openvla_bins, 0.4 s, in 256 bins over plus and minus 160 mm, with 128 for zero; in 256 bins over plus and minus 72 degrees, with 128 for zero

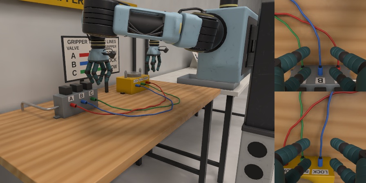R 96 -137 1232, -2 97 25, -53 20 -82, 30, tips 19 -23 131, 19 23 131, -19 23 131, -19 -23 131. L -162 -49 878, -1 97 25, -59 20 -78, 29, tips 19 23 131, 19 -23 131, -19 -23 131, -19 23 131. Base. Camera 342, 0 -97 -25

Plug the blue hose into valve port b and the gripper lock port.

132 126 125 128 128 128 66 128 128 128 128 128 128 128 128 128 128 128 128 132 126 124 128 128 128 67 128 128 128 128 128 128 128 128 128 128 128 128 128 128 128
